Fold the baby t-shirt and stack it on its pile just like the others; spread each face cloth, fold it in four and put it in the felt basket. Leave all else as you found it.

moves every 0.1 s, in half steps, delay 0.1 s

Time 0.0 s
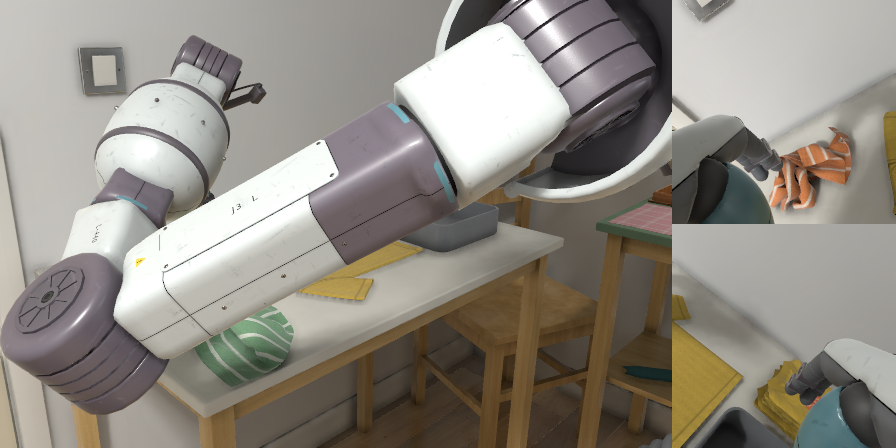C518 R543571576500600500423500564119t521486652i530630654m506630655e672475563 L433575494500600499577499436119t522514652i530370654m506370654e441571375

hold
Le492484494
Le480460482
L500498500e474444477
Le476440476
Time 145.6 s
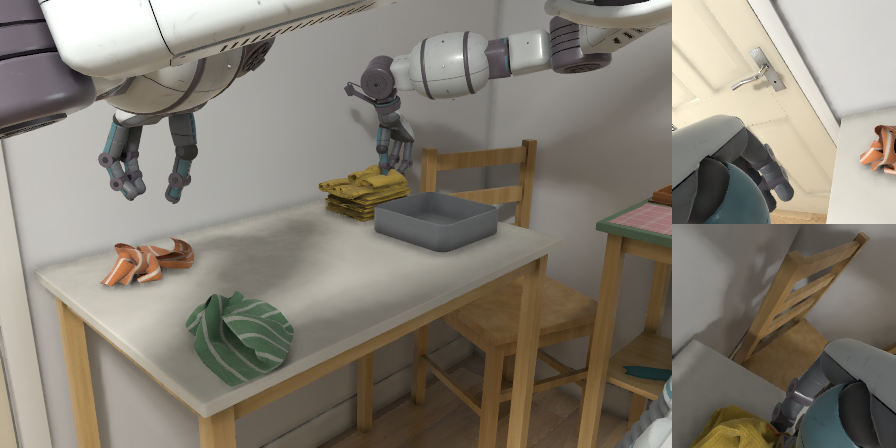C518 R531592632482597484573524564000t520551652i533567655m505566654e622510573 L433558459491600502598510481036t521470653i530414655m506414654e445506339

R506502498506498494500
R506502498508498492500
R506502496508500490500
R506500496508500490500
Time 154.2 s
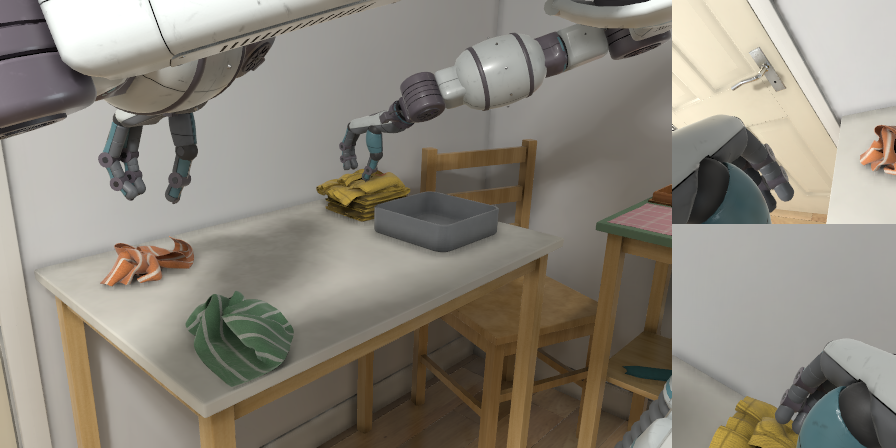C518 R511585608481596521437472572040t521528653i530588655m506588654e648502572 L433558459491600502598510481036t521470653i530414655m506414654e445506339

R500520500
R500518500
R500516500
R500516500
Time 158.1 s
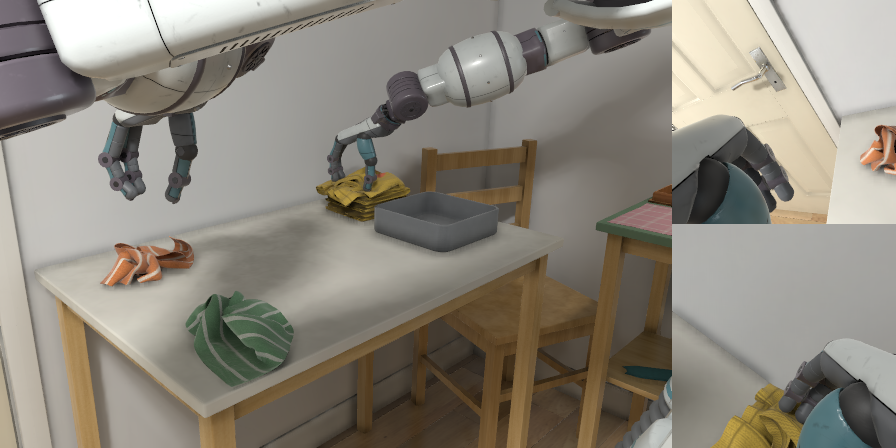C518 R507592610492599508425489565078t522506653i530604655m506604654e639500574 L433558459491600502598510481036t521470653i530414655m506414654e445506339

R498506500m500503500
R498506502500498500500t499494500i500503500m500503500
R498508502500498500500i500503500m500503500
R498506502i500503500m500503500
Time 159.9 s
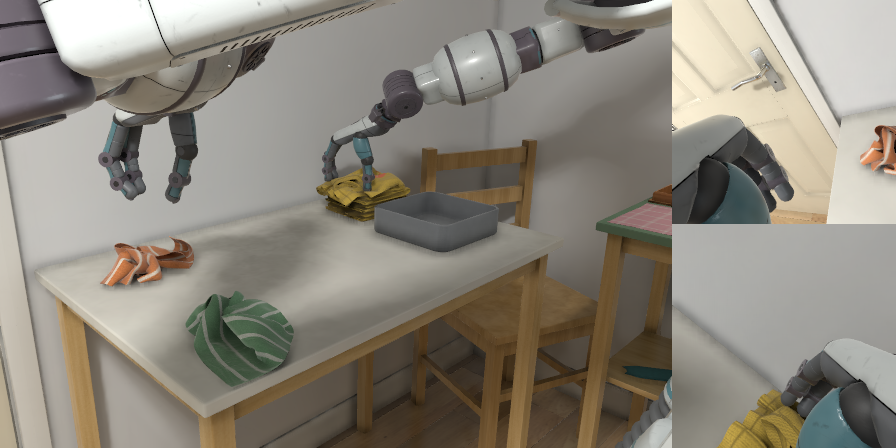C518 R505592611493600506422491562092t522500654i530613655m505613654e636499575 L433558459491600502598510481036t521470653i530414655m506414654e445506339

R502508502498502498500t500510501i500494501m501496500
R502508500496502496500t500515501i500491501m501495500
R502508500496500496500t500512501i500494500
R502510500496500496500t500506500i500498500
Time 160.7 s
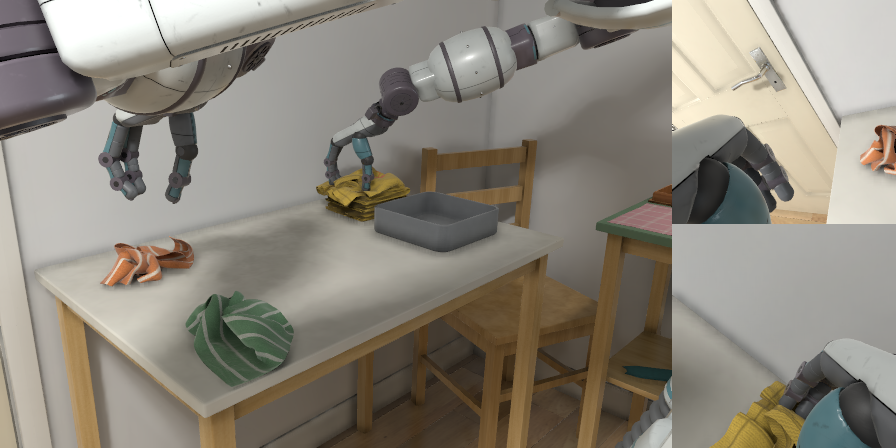C518 R506593610499600501423498564077t521508653i530605655m506607654e634497576 L433558459491600502598510481036t521470653i530414655m506414654e445506339

R504506504500500500500i500498500
R506506504
R506506504m500498500
R506506506
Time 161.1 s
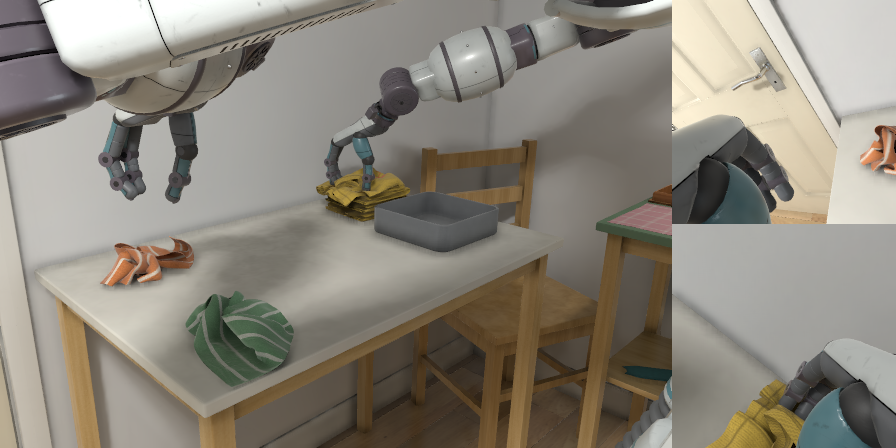C518 R507593611499600501423499564075t523509653i530604655m506604654e634497576 L433558459491600502598510481036t521470653i530414655m506414654e445506339

R508506508t498501500i500499500
R508506508
R508506508
R508506508m499499500
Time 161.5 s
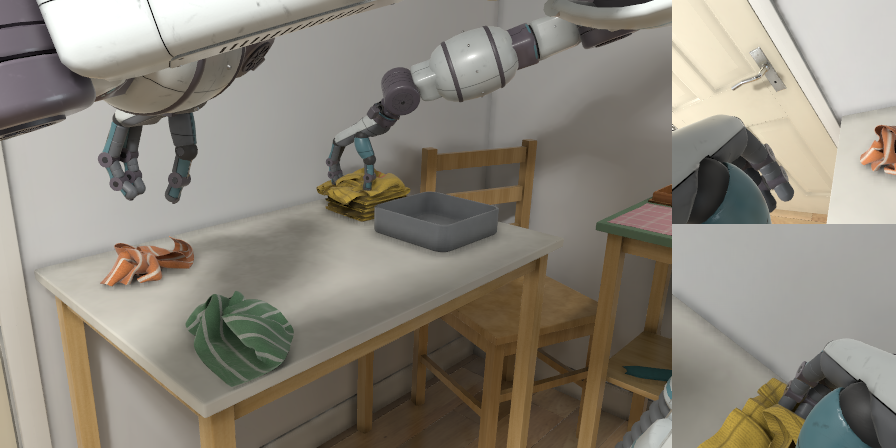C518 R508593612499600501423499564073t524510653i530603655m506603654e635497576 L433558459491600502598510481036t521470653i530414655m506414654e445506339

R508506508
R508506508i500499500
R508506506t498501500m500499500
R508506506
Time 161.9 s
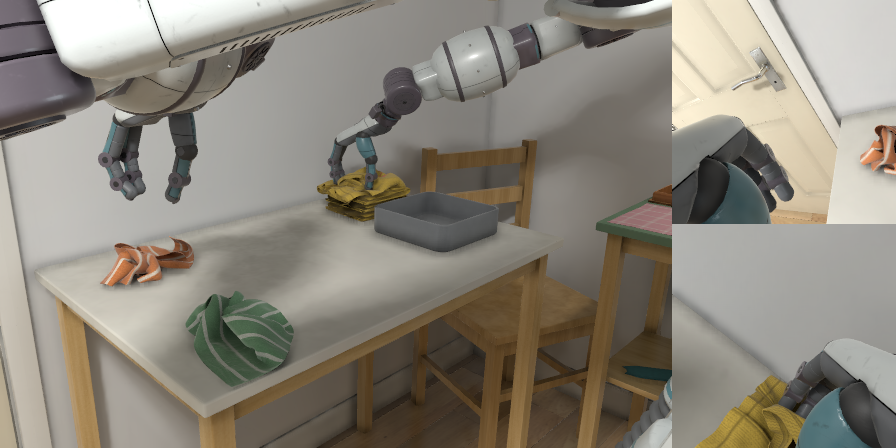C518 R509593613499600501423499564073t524510653i530603655m505602654e636497575 L433558459491600502598510481036t521470653i530414655m506414654e445506339

R506506506
Rt497501500i500499500m500499500
R504506504
hold
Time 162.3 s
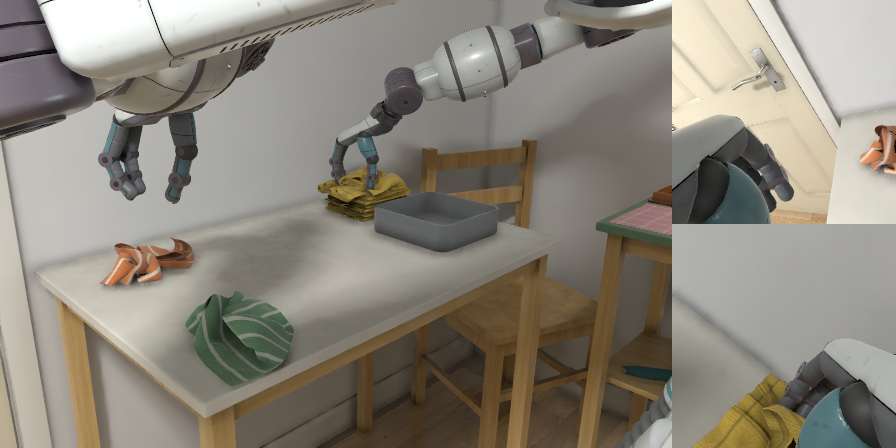C518 R510593613499600501423499564071t524510653i530602655m506601654e636497575 L433558459491600502598510481036t521470653i530414655m506414654e445506339

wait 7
R504502504
R504496504
R502488502
R500478500t499501500
R500472500m500499500
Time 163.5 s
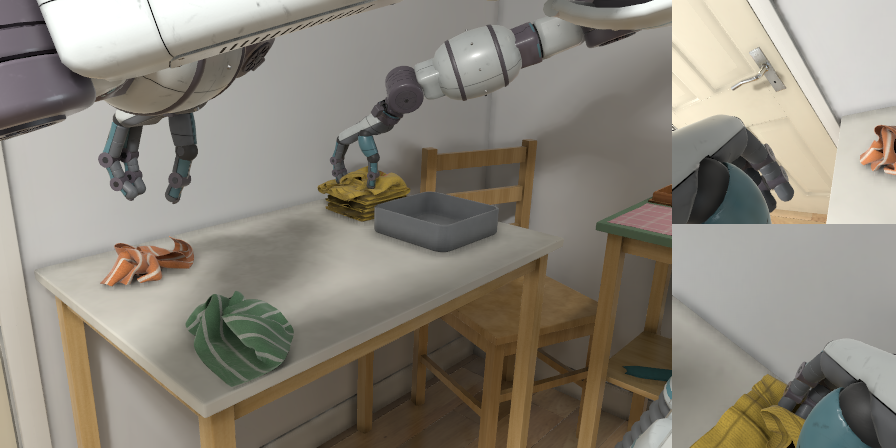C518 R510591614499600501423499564070t522511653i530602655m506601654e637496575 L433558459491600502598510480036t521470653i530414655m506414654e445506339

R500470500i500499500
R500472500i500502500m500503500
R500472498
R498476496500502500500t500496500i500506500m500507500
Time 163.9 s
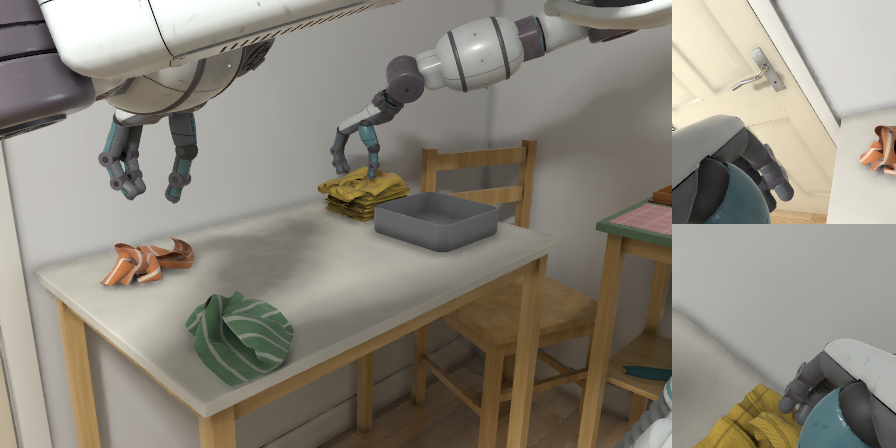C518 R510585614499600501423498563070t522512653i530602655m506602655e639494576 L433558459491600502598510481036t521470653i530414655m506414654e445506339

R498478492500504500500t500499500i500502500m500502500e502486502
R496478484500506500500t500496500i500504500m500504500
R494476478500508500500t500499500i500501500m500501500
R491476470500512500500
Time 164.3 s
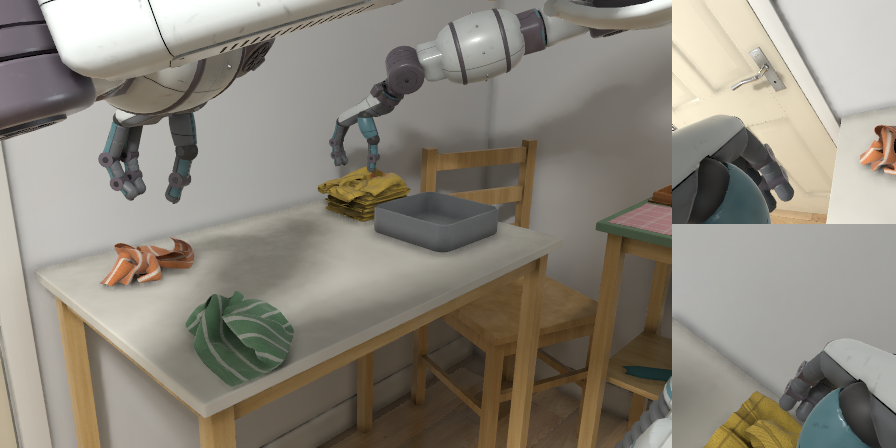C518 R509580611498600501425498566077t522509653i530607655m506607655e639491576 L433558459491600502598510481036t521470653i530414655m506414654e445506339

R491476466500514498500t500502500i500498500m500498500
R489476460500516498500t500504500m500499500
R487476456500518500500t500502500i500499500m500499500
R485478454498520500500i500499500
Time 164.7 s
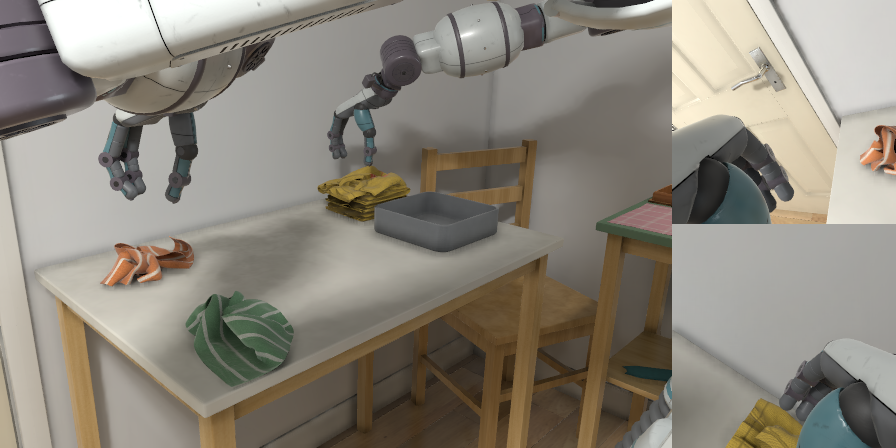C518 R507574604499600502433498574075t522511653i530606655m506606655e638491576 L433558459491600502598510481036t521470653i530414655m506414654e445506339

R485478452498520498500t500508500i500494500m500496500
R485478452500520498500t500501500i500499500m500499500e472494503
R485478452500520498500t500503500i500497500m500496500e470494503
R485480454500518498500t500502500i500498500m500499500e470498503
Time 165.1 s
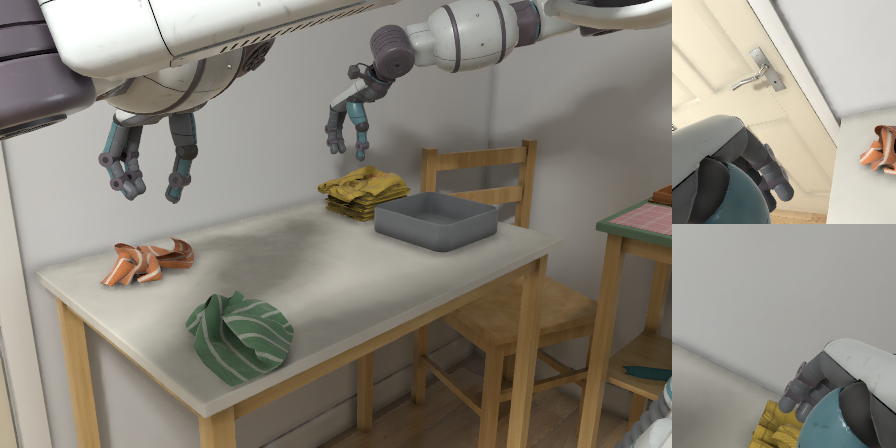C518 R504569594499600501445498583068t522515653i530603655m506604655e633491577 L433558459491600502598510481036t521470653i530414655m506414654e445505339

R487486454500518498500t500511499i500492499m500496499e468502503
R489484458500516500500t499500500i500499500m500499500
R489484462498514500500t500501500i500498500m500496500
R491490468498512498500t500500501i500498500m500496500
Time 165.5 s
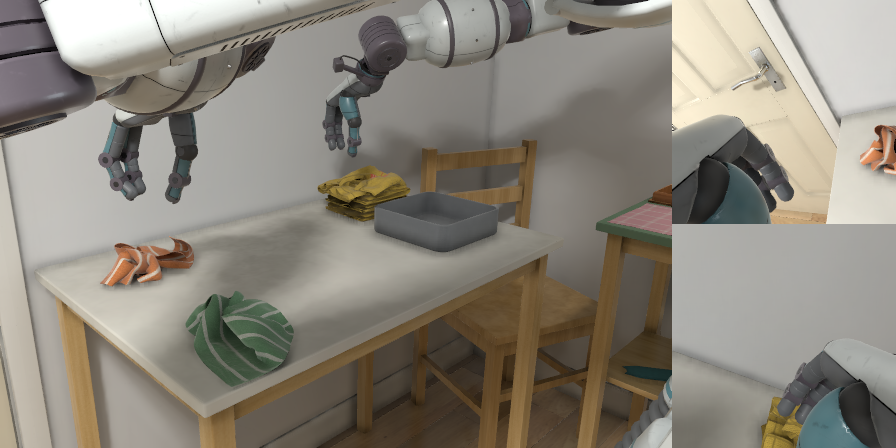C518 R502565585499600501456499590060t521519653i530598654m506601654e627491577 L433558459491600502598510481036t521470653i530414655m506414654e445505339

R492490474500512498500t500504500i500495500m500495500
R494494482500508498500t500504500i500495500m500495500
R496496488500504500500t500503499i500498500m500499500
R498498496500502500500t501511498i500494499m500497499
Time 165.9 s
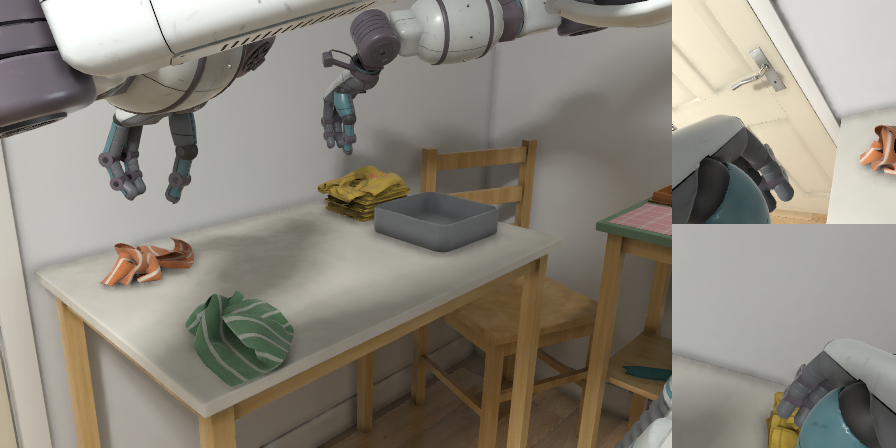C518 R500564580500600501462499593053t522522653i530594654m506595654e624492577 L433558459491600502598510481036t521470653i530414655m506414654e445505339

R500500498t499500500i500499500m500499500
Rt500502500i500498500m500498500
Rt499495501i500503501
Rt500498500i500501500
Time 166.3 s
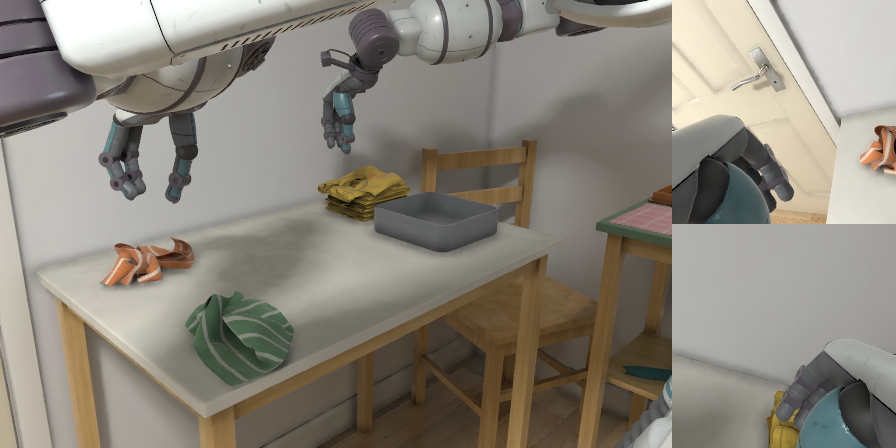C518 R500564579500600501463499593048t521524653i530592655m506594654e623492577 L433558459491600502598510481036t521470653i530414655m506414654e445505339

R500500498i500501500
R500500494500496500500m500499500
R498500486500494500500
R498500480500492500500
R498500474500488500500
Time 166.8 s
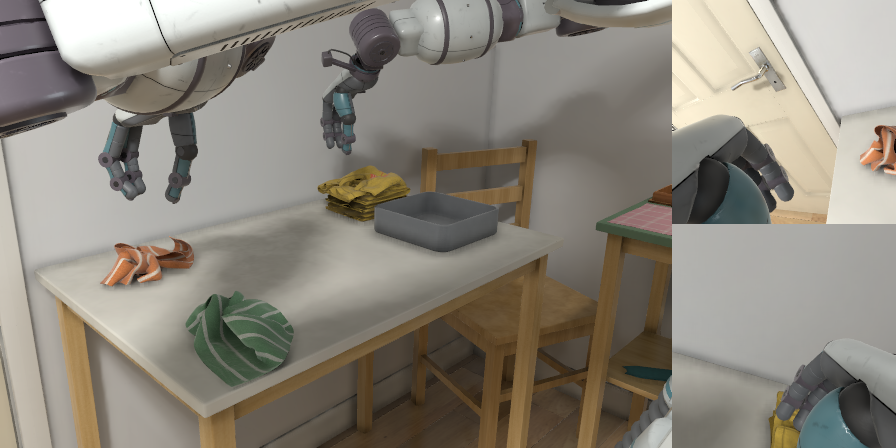C518 R500564577500600501460499592049t521523653i530593654m506593654e623492577 L433558459491600502598510481036t521470653i530414655m506414654e445505339

R497500470500486500500t500501500i500499500m500499500e502494502
R497500464500484500500t500503500i500498500
R497500460500482500500t500501500i500499500
R497498456498480500500t500502500i500499500
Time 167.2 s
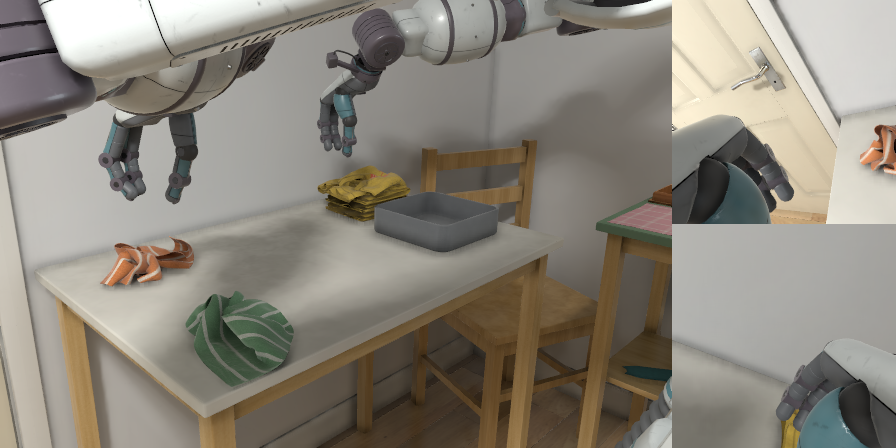C518 R499564570500600501450499587047t521525653i530591654m506592654e624492577 L433558459491600502598509481036t521470653i530414655m506414654e445506339

R495500452498478500500t500506500i500496500m500498500
R495500448500476500500t500499500i500501500m500501500
R495500446500476500500t500504500i500498500m500499500e498496500
R495500442498474500500t500498500i500501500
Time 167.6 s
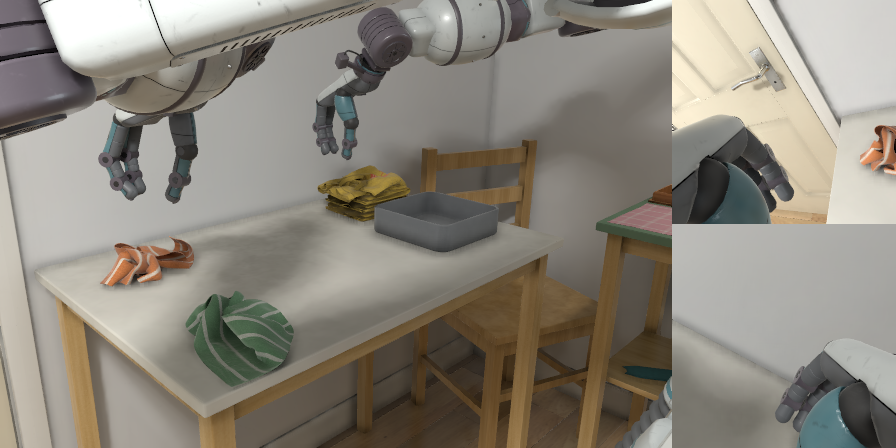C518 R499563560500600501437499577043t521527653i530590654m506591654e624492577 L433558459491600502598510481036t521470653i530414655m506414654e445506339

R493500442498474500500
R495502440498474500500
R495500440500474500500i500499500
R495498438500472500500t500502500e490496500
